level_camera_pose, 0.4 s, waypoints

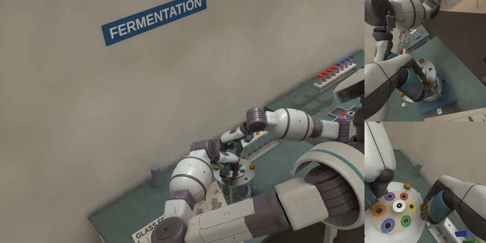R 95 1167 1418, -1 100 2, -89 -2 45, 11, tips 18 36 152, 23 80 154, 9 54 83. L 72 1162 1255, 0 100 0, -74 0 -67, 11, tips 25 -36 153, 23 -81 155, 9 -54 81. Base. Camera 1378, -7 55 83, 99 12 0
R524792605499600502411498545011t500500500i500500500m500500500 L518790564500600500426500433011t500500500i500500500m500500500 B500500500

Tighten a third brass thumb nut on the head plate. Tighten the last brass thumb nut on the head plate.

R524792605499600500402499483015t500497500i500502500m500500499 L518791563499600501481501402013t500501500i500498500m500500502
